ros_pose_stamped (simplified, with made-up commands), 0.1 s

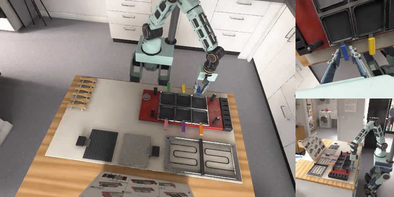R 346 340 63, 0 0 -100, 1 -100 0, 34. Base. Camera 1036 79 892, -57 -5 -82, -13 99 4
pose: {position: {x: 0.3461, y: 0.3402, z: 0.0631}, orientation: {x: -1.000, y: -0.007, z: -0.001, w: 0.001}}
gripper: {position: 0.0337}
base: {forward: 0.0000, left: 0.0000, turn_left: 0.000}

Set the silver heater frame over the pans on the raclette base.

pose: {position: {x: 0.3461, y: 0.3402, z: 0.0671}, orientation: {x: -1.000, y: -0.007, z: -0.002, w: 0.001}}
base: {forward: 0.0000, left: 0.0001, turn_left: 0.000}
